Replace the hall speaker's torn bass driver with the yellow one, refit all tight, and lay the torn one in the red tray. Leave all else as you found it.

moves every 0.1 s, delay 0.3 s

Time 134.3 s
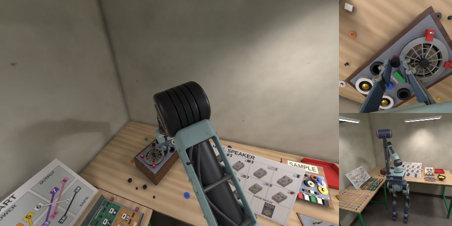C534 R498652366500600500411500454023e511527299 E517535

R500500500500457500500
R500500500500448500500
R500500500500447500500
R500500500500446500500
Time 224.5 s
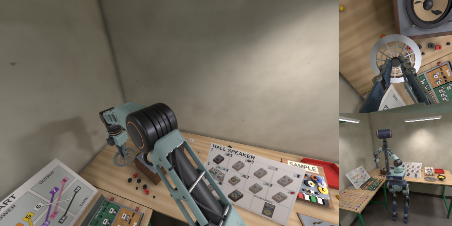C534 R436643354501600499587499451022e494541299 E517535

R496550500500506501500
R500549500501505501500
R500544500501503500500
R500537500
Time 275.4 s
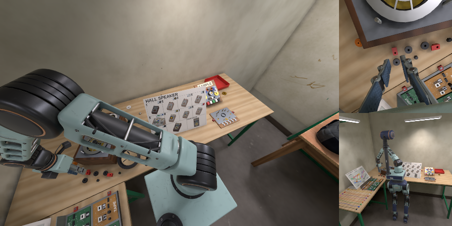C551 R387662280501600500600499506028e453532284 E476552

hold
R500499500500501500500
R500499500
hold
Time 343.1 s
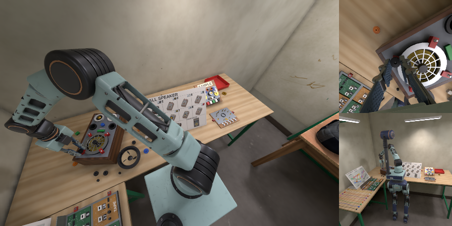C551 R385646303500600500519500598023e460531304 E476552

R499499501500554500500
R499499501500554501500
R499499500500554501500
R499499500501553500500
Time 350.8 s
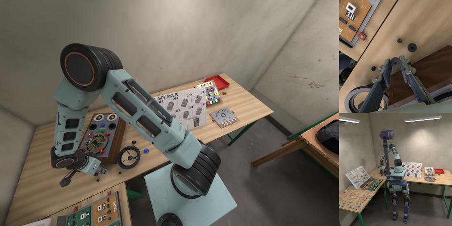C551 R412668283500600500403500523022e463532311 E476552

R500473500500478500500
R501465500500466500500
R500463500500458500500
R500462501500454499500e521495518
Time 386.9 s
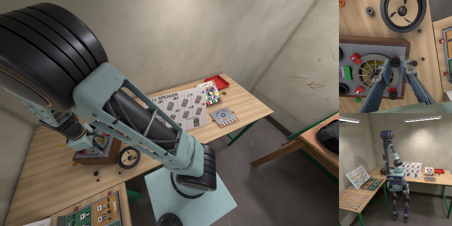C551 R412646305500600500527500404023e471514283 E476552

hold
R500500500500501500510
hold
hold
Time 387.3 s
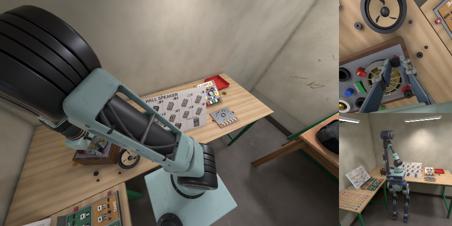C551 R412646305500600500495500400023e470514281 E476552

hold
R500498500
R501490501
R504481503500498500500
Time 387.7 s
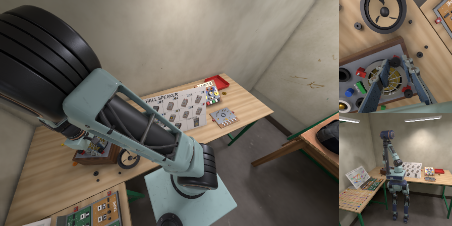C551 R412646305500600500494500400033e470514281 E476552

R515481511500488500500
R527487521501477500500
R536493528500468500500
R540498531500463500500
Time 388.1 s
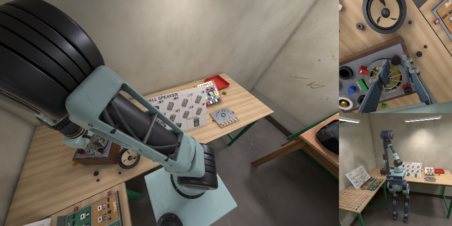C551 R412643305500600500495500400033e472512280 E476552

R542501533500461499500
R541503532500461499500
R536513528500462499500
R530527523501461500500
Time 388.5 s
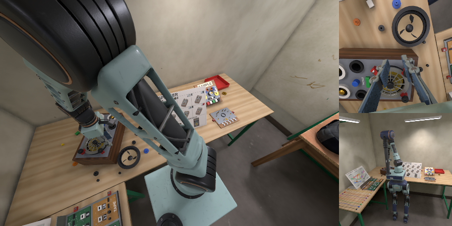C551 R427638316499600500539500408033e483507287 E476552

R518540514501461499500
R507546506500463499500e483521532
R501546501500466500500e481524531
R499539500501471500500e483522524
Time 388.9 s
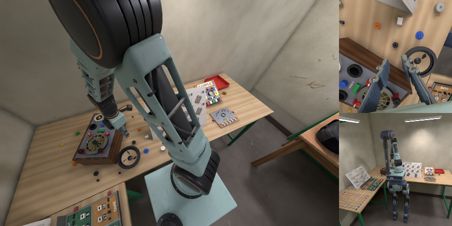C551 R442644329499600500583500445033e488506296 E476552

R500531499501480500500e485519517
R500524500500488500500e488515512
R500512501
R500504500
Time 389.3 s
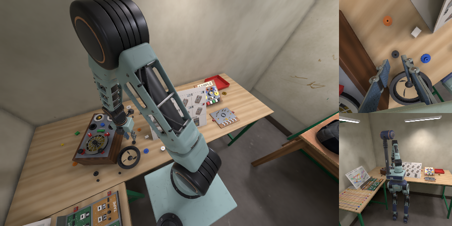C552 R444663330500600500600500493033e481516309 E476552

hold
hold
R500505500
R500510500
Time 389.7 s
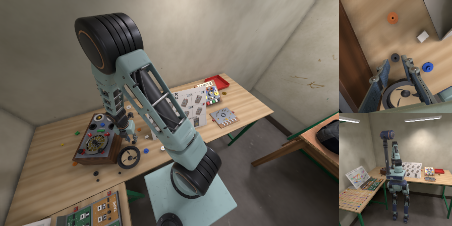C551 R444670330500600500600500504033e477520312 E476552

R500514500
R500515500
R500514500
R500510500
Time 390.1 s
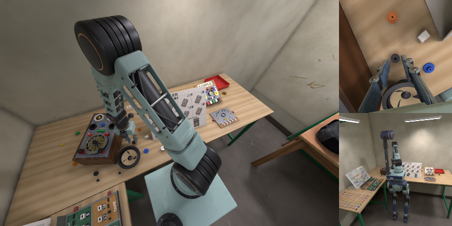C551 R444671330500600500600500503033e476522313 E476552

R500505500
hold
hold
R500500500500499500480
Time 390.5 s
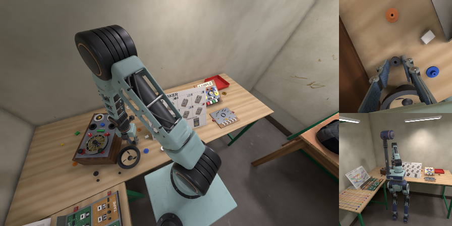C551 R444677330500600500600500503033e472526315 E476552

hold
hold
hold
hold
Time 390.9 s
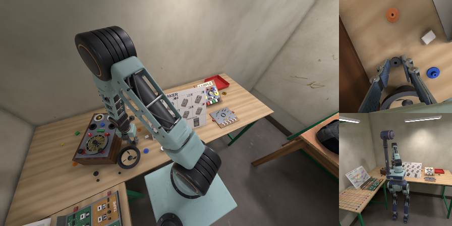C551 R444678330500600500600500504027e472526315 E476552

hold
R500499500
R500492500
R500484500
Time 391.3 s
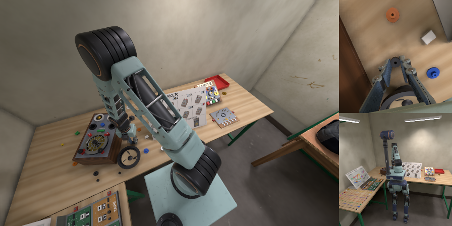C551 R444678330500600500600500504023e472526315 E476552

R500478500
R501476500
R500484500
R500495500500500500500
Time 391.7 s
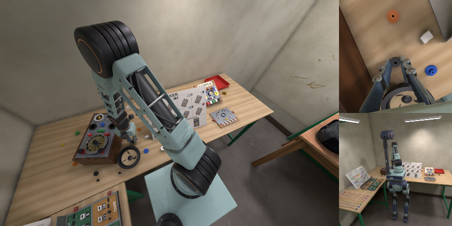C551 R444673330500600500600500504023e474524314 E476552

hold
hold
R500491500500489500500
R500481500500477500500
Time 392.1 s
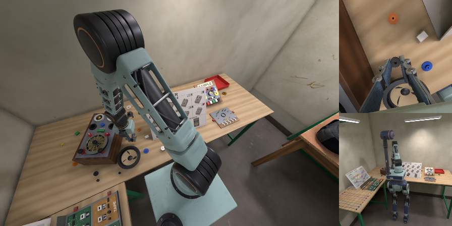C551 R444668330500600500600500504023e478519312 E476552

R501477500500466500500
R500479499500457500500
R500480500500453500500
R500480500500452499500
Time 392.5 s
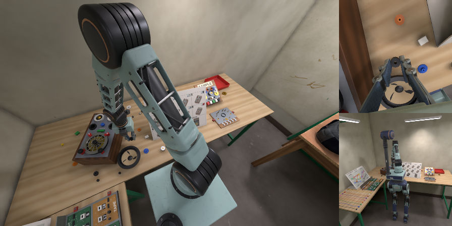C551 R444664330500600500598500521023e482517311 E476552

R500479500500453499500
R500480500499454500500
R499480500499453500500
R498480500500452500500
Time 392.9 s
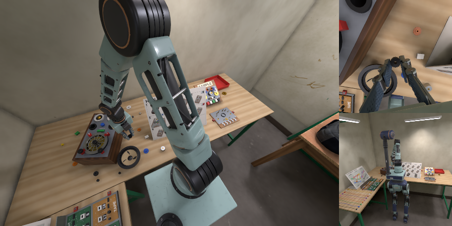C551 R444653330500600501556500583023e491512313 E476552

R495480500500452500500e517499508
R492482501500453499500e514501510
R488485501500453499500e509505512
R484488500500453500500
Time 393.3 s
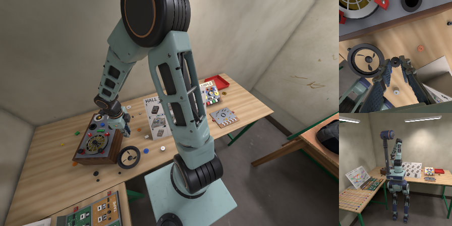C551 R443644330500600500487500599023e500510315 E476552

R482492501500452500500
R480496501500452500500
R479499501500453500500
R480500501500453500500
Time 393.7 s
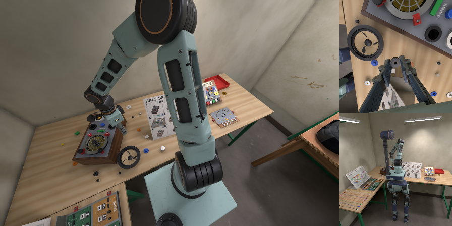C551 R438638330500600500426500567023e505511320 E476552

R480500501500453500500
R479500501500452501500
R479501501500453501500
R480501501500453500500
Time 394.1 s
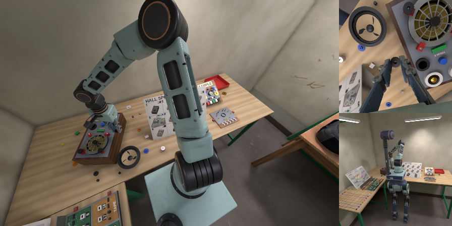C551 R430637331501600500401501510023e503518328 E476552

R480501500500452500500e490524518
R480501501500453500500e490525517
R480503501500453500500
R481506501500455500500
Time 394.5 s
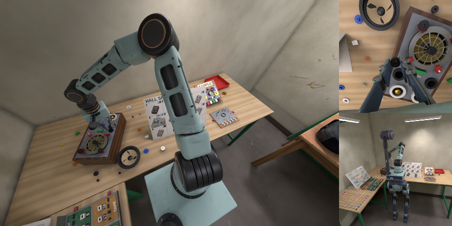C551 R420637331500600500424500435023e499527336 E476552

R486509500500466501500
R493511500500481501500
R498507500500491501500
hold
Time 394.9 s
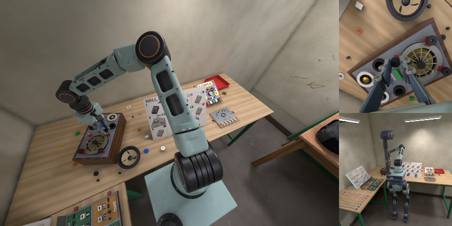C551 R412639331501600500475500403023e493538342 E476552

hold
hold
R499503500
R499507500
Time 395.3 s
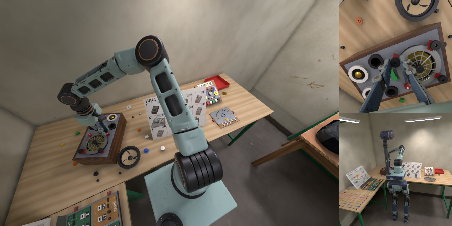C551 R410642331500600500494500400023e492541344 E476552

R499508500
R500506500
R500503500
hold
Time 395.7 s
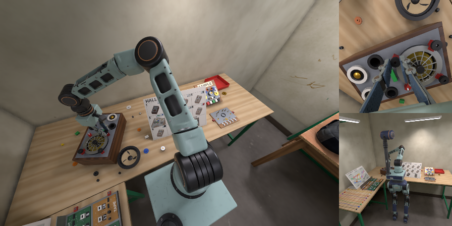C551 R410643331500600500494500400023e492542344 E476552

R500501500
hold
R500501500500504500500
R500501500500523500500
R500501500500543500500e497490492
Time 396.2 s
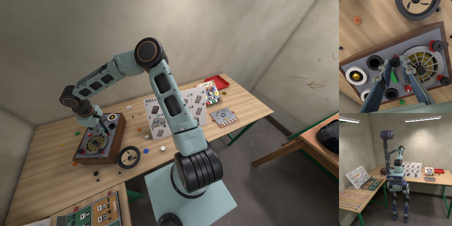C551 R410645331500600500494500400023e491543344 E476552

R500501500500552500500
R500501501500554500500
R500501501500554500500
R500500500500553500500e495488488
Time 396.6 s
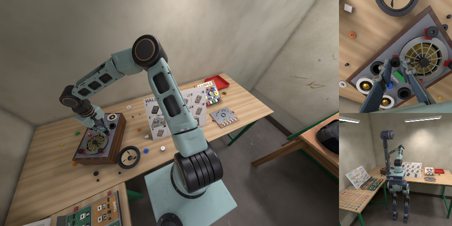C551 R410644331500600500452500412023e490540342 E476552

R500500500500554500500
R500500500500554500500
R500500500500553500500
R500500500500553500500
